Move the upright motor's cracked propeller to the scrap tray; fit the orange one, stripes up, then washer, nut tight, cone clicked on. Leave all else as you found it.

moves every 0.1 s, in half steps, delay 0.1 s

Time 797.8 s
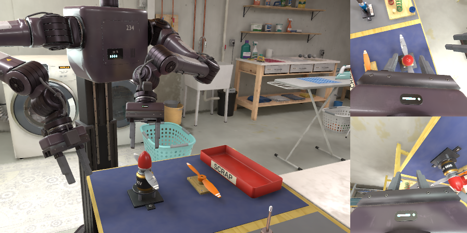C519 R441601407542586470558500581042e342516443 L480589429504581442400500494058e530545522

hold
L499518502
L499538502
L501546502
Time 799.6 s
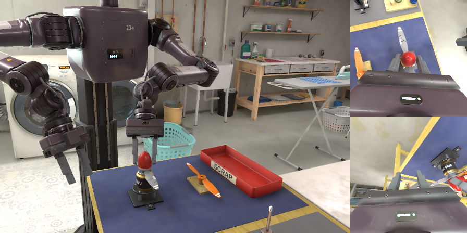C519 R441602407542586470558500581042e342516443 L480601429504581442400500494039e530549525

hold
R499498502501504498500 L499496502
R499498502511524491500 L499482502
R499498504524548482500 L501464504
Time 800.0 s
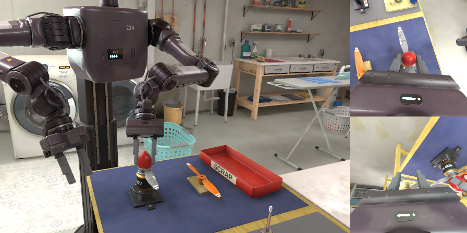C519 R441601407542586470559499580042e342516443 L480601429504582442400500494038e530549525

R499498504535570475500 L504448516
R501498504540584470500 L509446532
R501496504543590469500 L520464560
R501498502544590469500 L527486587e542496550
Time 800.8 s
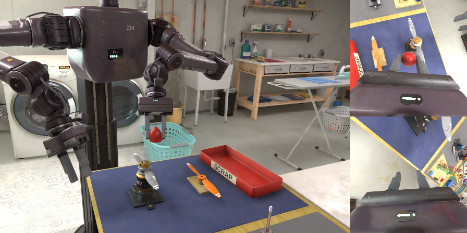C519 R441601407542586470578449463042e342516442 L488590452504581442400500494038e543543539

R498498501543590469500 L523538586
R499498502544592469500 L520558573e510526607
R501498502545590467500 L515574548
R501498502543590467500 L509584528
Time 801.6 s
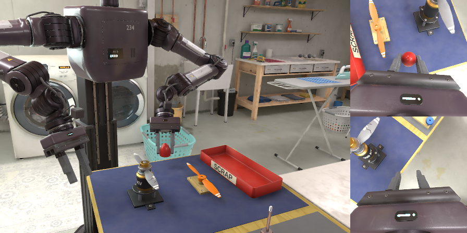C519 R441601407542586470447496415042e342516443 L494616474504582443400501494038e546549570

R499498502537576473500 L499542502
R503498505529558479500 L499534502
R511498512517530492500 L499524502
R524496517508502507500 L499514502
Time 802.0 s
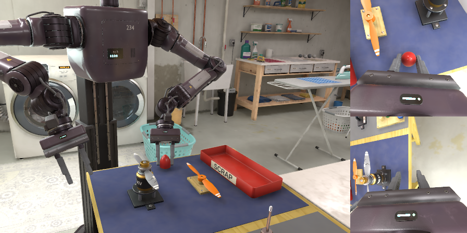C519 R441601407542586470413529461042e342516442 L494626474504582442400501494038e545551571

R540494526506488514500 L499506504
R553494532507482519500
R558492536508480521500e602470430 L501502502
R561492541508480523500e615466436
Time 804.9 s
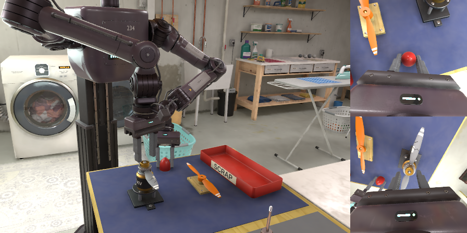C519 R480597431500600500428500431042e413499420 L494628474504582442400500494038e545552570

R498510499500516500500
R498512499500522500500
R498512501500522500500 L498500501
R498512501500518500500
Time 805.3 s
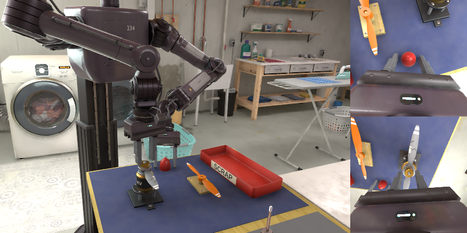C519 R480600430500600500419500441035e413501420 L494628474504582442400500494058e545552570

R498510501500516500500
R498508501500514500500
R498504501500510500500
R498502501501506498500
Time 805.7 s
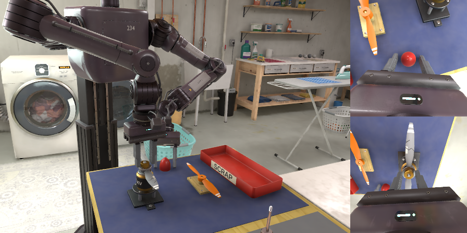C519 R480602430500600500413500451035e413503420 L494628474504582442400500494058e545552570

hold
R498500501
hold
hold
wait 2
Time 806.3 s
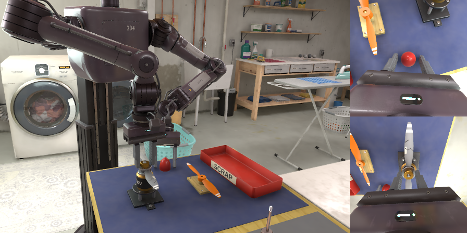C519 R480603430500600500412501452035e412504419 L494628474504582442400500494058e545552570

L498500501
hold
hold
hold
R499498502500500500465
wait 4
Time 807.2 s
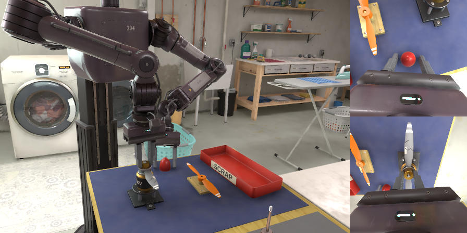C519 R480602430500600501412500452025e413504419 L494628474504582442400500494058e545552570

hold
R498498501498486499500 L499488502
R498498501498458499500e509486505 L499472502
R498498501500428500500 L499452502
R497498503499406502500 L502432501
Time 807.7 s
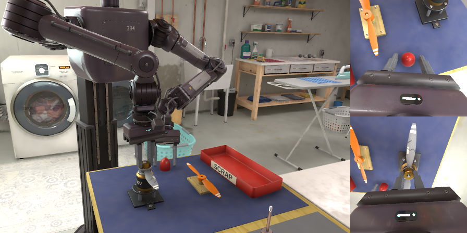C519 R480602430501600500420500440025e413502420 L494626474504582442400500494058e545551571

R498498501499396502500e517478507 L510424495500498500500
R498498501500392500500 L522428488502496501500
R498498501498392499500 L539436480502492501500
R498498501498392499500e516472511 L553448474502490501500
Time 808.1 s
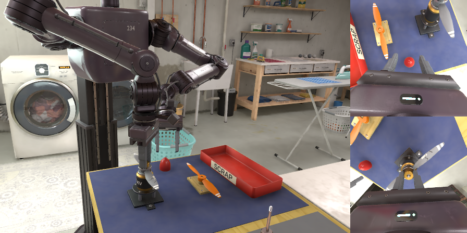C519 R480602430500600500484500401024e415498421 L497610472504582442400500492058e547548570

R498496501500392500500e514480508 L561454470504490499500
R496496499498392501500e506498502 L563456469504490499500
R496496499498392499500 L561458470502490501500
R498496499498392499500e506500502 L556460473502490501500
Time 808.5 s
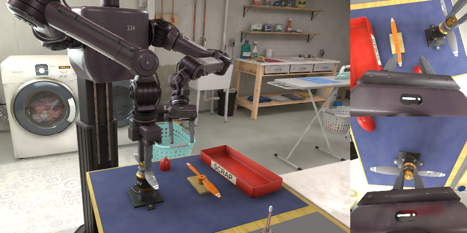C519 R480602430500600500563500422024e416494422 L510599466509583445401500485058e550542565

R498496499498392499500e506502502 L549462475502490499500
R499496498500392500500e506500502 L540468478502492499500
R499496498498392499500e506500502 L530476484
R499496498498392499500e504500501 L520484489500496500500
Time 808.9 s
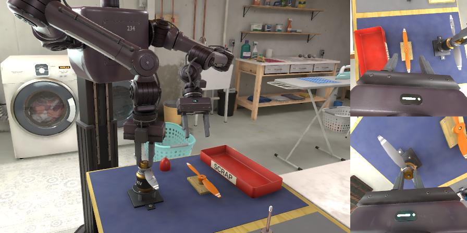C519 R480602431500600501600500494024e416494422 L522591460512584447403500478058e551538561

R499496498498392499500e502500501 L512490495
R501496498499392498500e504500501
R501494498498392499500e502504499
R501494498498392499500 L498500501
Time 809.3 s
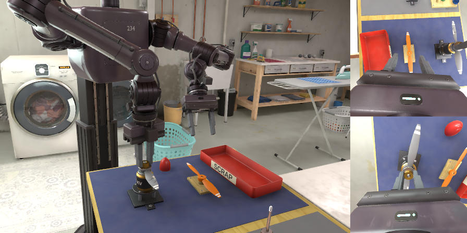C519 R480602430500600500571500570024e416494422 L525589458513584447403500476058e551537560

R501494498501392498500e500502500
R502494501501392498500e502502501
R502494501501392498500e501506498
R502494501501392498500
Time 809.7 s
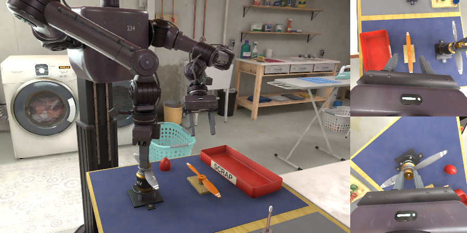C519 R479602430500600500496500600024e416494422 L525589458513584447403500476058e551537560

R502494501501392498500e502502501
R502494501500392500500e502502501
R501494502500392500500e504498501
R501492502500392500500e504498501
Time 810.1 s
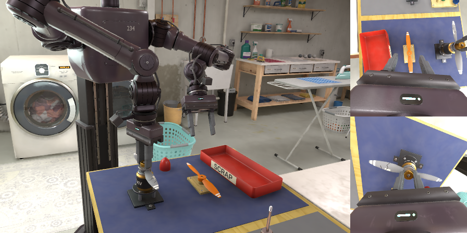C519 R480602430500600500423500564024e416494422 L525589458513584447403500476058e551537560

R499492502500394500500
R499492502500398500500e512476510
R501494504500410500500e541430537
R501492504500436500500e558410557
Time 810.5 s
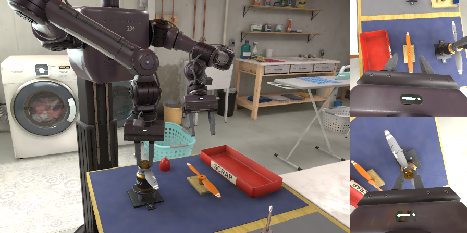C519 R480602430500600500401500488024e417491423 L525589458513584447403500476058e551537560

R499492504498470499500e540444543
hold
hold
hold
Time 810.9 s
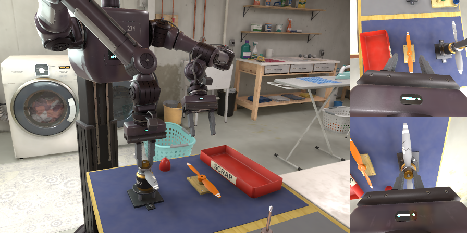C519 R480602430500600500409500460024e425479431 L525589458513584447403500476058e551537560

hold
R499492504500500500500
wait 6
R499498504
hold
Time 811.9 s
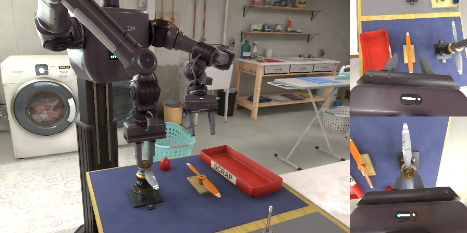C519 R480602430500600500409500460024e425479431 L525589458513584447403500476058e551537560

hold
hold
R499498502
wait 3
R499498502500500500510
hold
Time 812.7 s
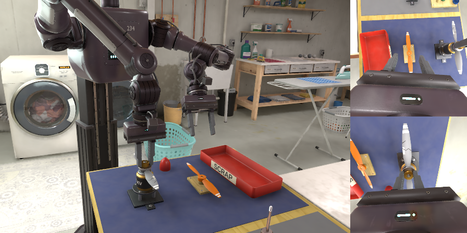C519 R480602430500600500409500460024e425479431 L525589458513584447403500476058e551537560

hold
hold
R498500501500506500500
R495496503500532500500e490520485 L497498503
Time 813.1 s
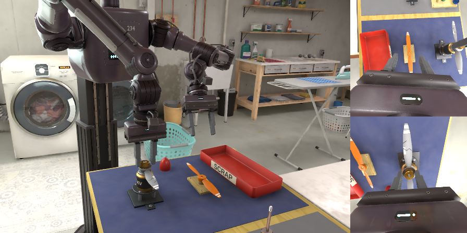C519 R480602430500600500408500460034e425479431 L525589458513584447403500476058e551537560

R495494503500560500500e470546466
R497496503500584500500e464568458
R498500501500602500500e469570464
R498500499500608500500e478558475
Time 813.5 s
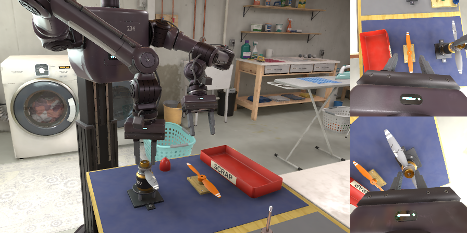C519 R480601430500600500401500511034e419488425 L525589458513584447403500476058e551537560

R498498501500608500500
R497498503500608500500
R499498504500608500500
R499498502500606500500
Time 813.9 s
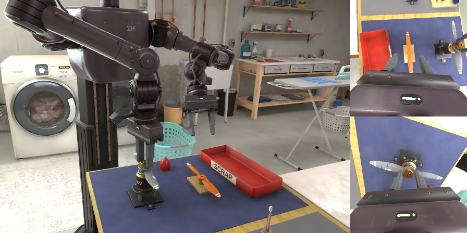C519 R480601430500600500442500581034e415497421 L525589458513584447403500476058e551537560

R498500499500608500500e501512498
R498500501500608500500
R499498504498608499500
R499498504498608499500e499520496
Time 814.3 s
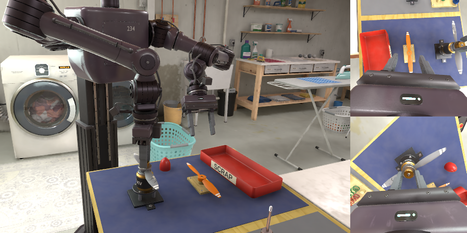C519 R480601430500600500521500598034e413501420 L525589458513584447403500476058e551537560

R499498502500608500500
R498500501501608498500e497518497
R498500501500608500500e502500501
R499498502500608500500
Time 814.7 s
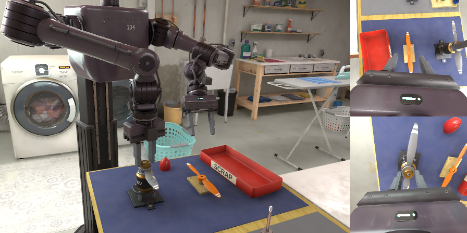C519 R480602430500600500587500550034e412506419 L525589458513584447403500476058e551536560

R499498502500608500500e506502502
R498498501500608500500e506494502
R499498502500606500500 L498498501
R498498501500608500500e506496502
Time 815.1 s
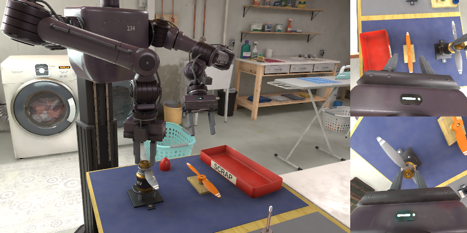C519 R480601430500600500595500470034e412505419 L525589458513584447403500476058e551537560

R498500501500608500500
R499498502500608500500e502508499
R498500501500608500500e502508499
R499498502500608500500e508494502
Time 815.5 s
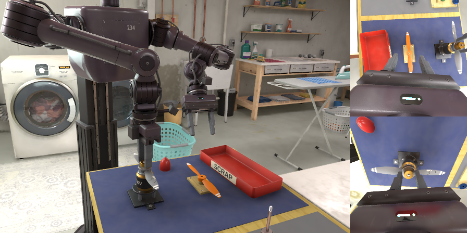C519 R480601430500600500542500409034e412506419 L525589458513584447403500476058e551537560

R497498503500608500500e504500501
R499498502500608500500e506496502
R499500502500608500500e508494502
R498498501500608500500
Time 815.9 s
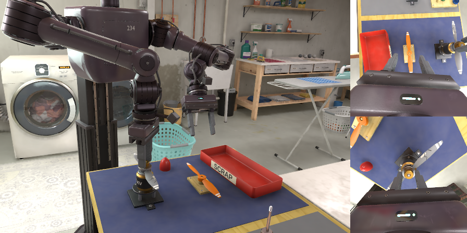C519 R480602430500600500461500408034e412505419 L525589458513584447403500476058e551537560

R498498501500600500500
R498498501500570500500
R498498501500540500500
R499498502501526498500
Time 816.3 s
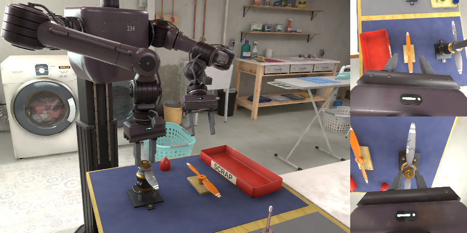C519 R480601430500600500414500449034e412508419 L525589458513584447403500476058e551537560

R501498504501524498500e502522501
R501500504500524500500e494566498 Le499504498
R498500501500516500500e492572500
R494500498
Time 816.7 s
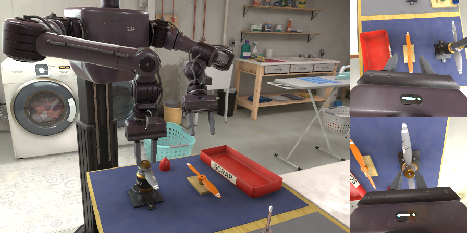C519 R480601431500600500406500466034e410515418 L525589458513584447403500476058e551537560

hold
hold
R499498504500500500466
hold
hold
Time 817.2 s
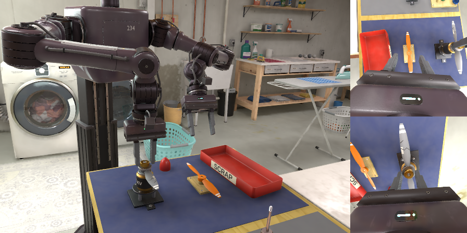C519 R480601430500600500406500467034e409519418 L525589458513584447403500476058e551537560

hold
hold
hold
R499498502500498500500
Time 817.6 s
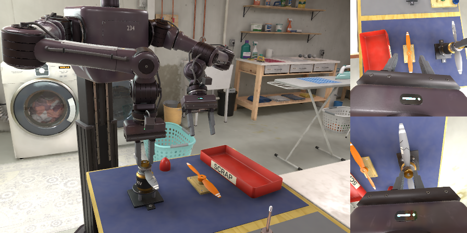C519 R480601430500600500406500467024e409519418 L525589458513584447403500476058e551537560

R499498502500476500500e506478500
R499498502500448500500e513454500
R501498502500422500500e518432503
R499498502500404500500e519434506
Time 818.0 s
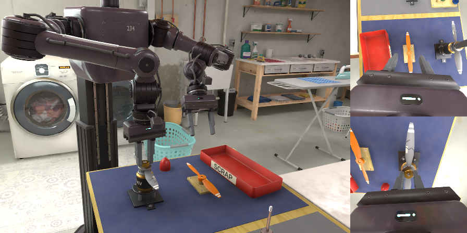C519 R480601430500600501418500442024e410514418 L525589458513584447403500476058e551537560

R499498502498394499500
R499498502498392499500e511474505
R499498502500392500500
R499498502500392500500
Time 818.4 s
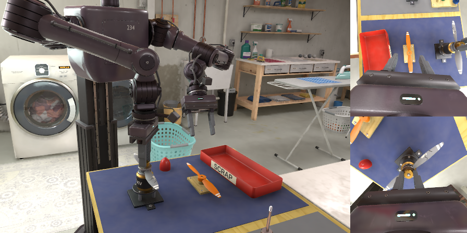C519 R480601430500600500486500401024e413503419 L525589458513584447403500476058e551537560

R499496502500392500500
R499496502501392498500
R501496502501392498500
R501496502500392500500e514476508
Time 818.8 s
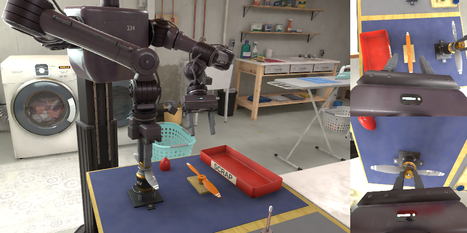C519 R480601430500600500564500423024e413500420 L525589458513584447403500476058e551537560

R499496502500392500500
R499496502500392500500
R499496502500392500500
R499496502500392500500e509490505
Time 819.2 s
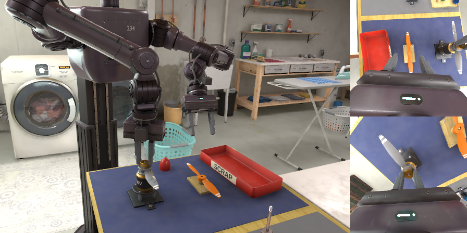C519 R480601430500600500600500495024e415495422 L525589458513584447403500476058e551537560

R499496502500392500500e502504499
R499494502500392500500
R499494502501392498500e502502501
R499494502499392498500
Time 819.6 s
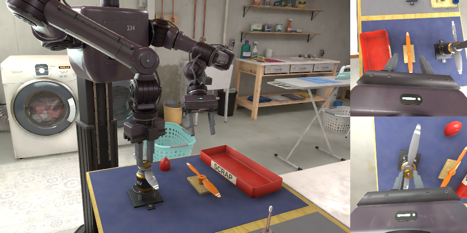C519 R480601430500600501571500571024e416493422 L525589458513584447403500476058e551537560

R499494502499392498500e502500501
R499494502500392500500e502506499
R499494502500392500500e504506499
R499494502500392500500e502506499
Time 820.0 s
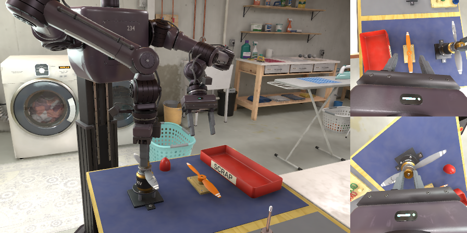C519 R480601430500600500495500600024e416494422 L525589458513584447403500476058e551537560

R499494502501392498500
R499494502501392498500e502500501
R499494502500392500500
R499492502500392500500
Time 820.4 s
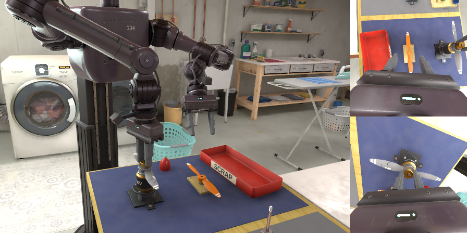C519 R480601430500600500423500563024e415494422 L525589458513584447403500476058e551537560

R499492502498392499500
R499492502498394499500
R499492502500410500500
R501494504500430500500e536446533
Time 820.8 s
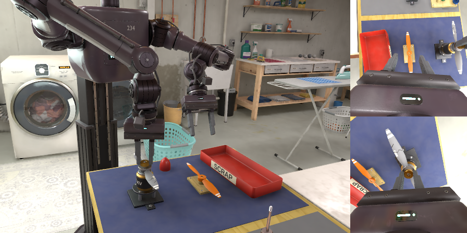C519 R480601430500600500401500488024e417490424 L525589458513584447403500476058e551537560

R501492502500452500500e551422554
R499492502498478499500e535452537
Re511486512
hold
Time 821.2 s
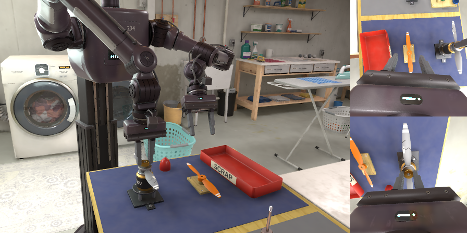C519 R480601430500600500408500460024e424478431 L525589458513584447403500476058e551537560

hold
R498498501500500500500
hold
hold
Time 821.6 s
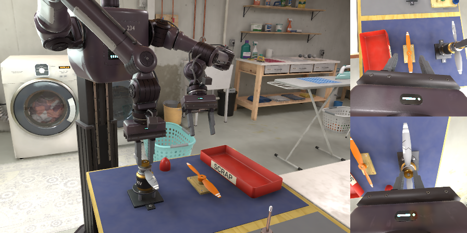C519 R480601430500600500409500459024e425478432 L525589458513584447403500476058e551537560

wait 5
R499498502500500500510
hold
hold
hold
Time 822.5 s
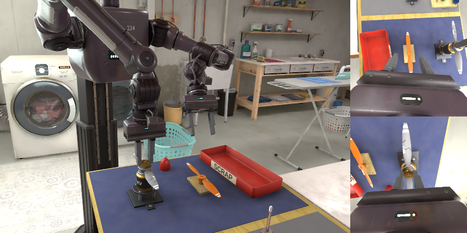C519 R480601430500600500409500459024e425478432 L525589458513584447403500476058e551537560

hold
R498500501
R496500501500504500500
R498496501500530500500e489516486
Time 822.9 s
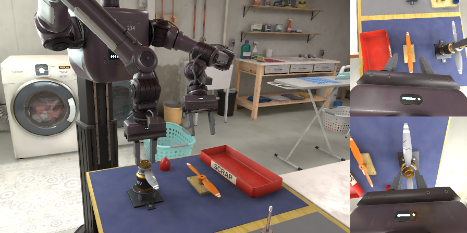C519 R480601430500600500408500460034e425478432 L525589458513584447403500476058e551537560

R499494502500558500500e474544467
R499496502500582500500e466564459
R498498501500600500500e469568464
R496500499500606500500e475562472
